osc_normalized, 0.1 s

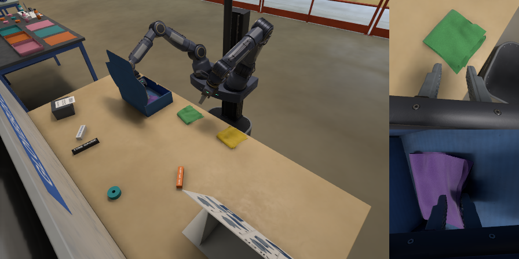R 580 -208 830, 5 56 -83, -8 -82 -56, 20. L 497 195 940, 17 -43 -89, -93 -37 0, 36. Base. Camera 1246 828 1675, -52 -49 -70, -64 77 -6

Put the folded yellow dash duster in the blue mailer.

[-0.001, -0.011, -0.003, -0.032, 0.008, 0.001, 0.63, 0.000, 0.000, 0.000, 0.000, 0.000, 0.000, 0.35, 0.000, 0.000, 0.000]
